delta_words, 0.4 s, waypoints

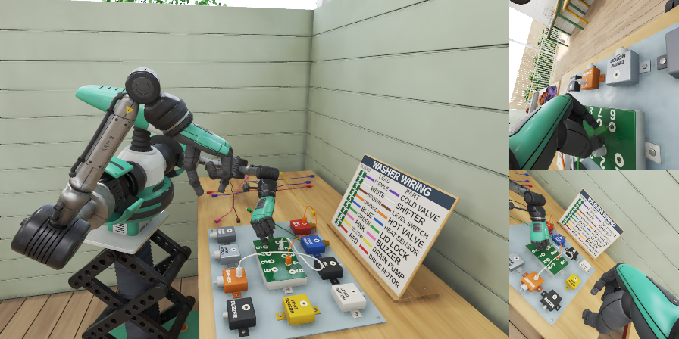R -85 215 532, -1 100 0, 92 1 39, 16, tips 15 25 124, 15 68 126, 7 43 74, -10 40 66, -21 39 60. L 46 524 844, 37 91 -19, 56 -5 82, 3, tips 16 -34 125, 16 -58 126, 7 -45 64, -10 -43 56, -22 -41 51. Base. Camera 594, 0 32 95, 100 0 0

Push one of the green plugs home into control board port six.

R right 0 open 1t500500500i500500500m500500500r500500500l501500500 L left 7 away 5 close 3t501492498i501508498m500500500r500500500l501500500 B500500500
